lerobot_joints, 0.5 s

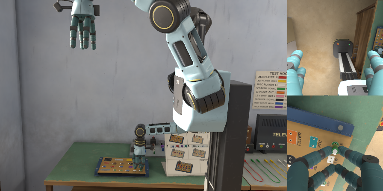R joints -31 14 12 111 20 -81 -111, 263 -342 57, 4 3 -100, -25 97 2, 7, tips 19 -11 130, 19 11 130, -19 5 128, -19 -5 128. L joints 155 14 -140 56 -28 110 -65, 460 181 730, 0 0 -100, 0 -100 0, 112, tips 19 66 131, 19 -66 131, -19 -66 131, -19 66 131. Torso joints 856. Base. Camera 296 959 702, -4 -99 -17, -100 3 3
{"right_j1.pos": -31.0, "right_j2.pos": 14.1, "right_j3.pos": 12.0, "right_j4.pos": 111.2, "right_j5.pos": 20.2, "right_j6.pos": -80.5, "right_j7.pos": -110.5, "right_grip.pos": 6, "right_thumb_x.pos": 18.6, "right_thumb_y.pos": -11.3, "right_thumb_z.pos": 129.8, "right_index_x.pos": 18.6, "right_index_y.pos": 11.4, "right_index_z.pos": 130.2, "right_middle_x.pos": -18.6, "right_middle_y.pos": 5.4, "right_middle_z.pos": 127.6, "right_ring_x.pos": -18.6, "right_ring_y.pos": -5.4, "right_ring_z.pos": 127.6, "left_j1.pos": 155.5, "left_j2.pos": 14.0, "left_j3.pos": -139.5, "left_j4.pos": 56.1, "left_j5.pos": -27.7, "left_j6.pos": 110.4, "left_j7.pos": -65.4, "left_grip.pos": 100, "left_thumb_x.pos": 18.6, "left_thumb_y.pos": 66.1, "left_thumb_z.pos": 131.0, "left_index_x.pos": 18.6, "left_index_y.pos": -66.1, "left_index_z.pos": 131.0, "left_middle_x.pos": -18.6, "left_middle_y.pos": -66.1, "left_middle_z.pos": 131.0, "left_ring_x.pos": -18.6, "left_ring_y.pos": 66.1, "left_ring_z.pos": 131.0, "t1.pos": 856.2, "forward.pos": 0.0, "left.pos": 0.0, "turn_left.pos": 0.0}

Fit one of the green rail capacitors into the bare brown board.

{"right_j1.pos": -30.3, "right_j2.pos": 14.1, "right_j3.pos": 11.5, "right_j4.pos": 108.7, "right_j5.pos": 20.0, "right_j6.pos": -78.7, "right_j7.pos": -110.9, "right_grip.pos": 0, "right_thumb_x.pos": 18.6, "right_thumb_y.pos": 1.6, "right_thumb_z.pos": 123.9, "right_index_x.pos": 18.6, "right_index_y.pos": -11.9, "right_index_z.pos": 117.7, "right_middle_x.pos": -18.6, "right_middle_y.pos": -8.9, "right_middle_z.pos": 119.7, "right_ring_x.pos": -18.6, "right_ring_y.pos": 9.5, "right_ring_z.pos": 119.6, "left_j1.pos": 155.3, "left_j2.pos": 13.8, "left_j3.pos": -139.5, "left_j4.pos": 55.8, "left_j5.pos": -27.7, "left_j6.pos": 110.5, "left_j7.pos": -65.5, "left_grip.pos": 100, "left_thumb_x.pos": 18.6, "left_thumb_y.pos": 66.1, "left_thumb_z.pos": 131.0, "left_index_x.pos": 18.6, "left_index_y.pos": -66.1, "left_index_z.pos": 131.0, "left_middle_x.pos": -18.6, "left_middle_y.pos": -66.1, "left_middle_z.pos": 131.0, "left_ring_x.pos": -18.6, "left_ring_y.pos": 66.1, "left_ring_z.pos": 131.0, "t1.pos": 856.1, "forward.pos": 0.2, "left.pos": -0.2, "turn_left.pos": 0.0}
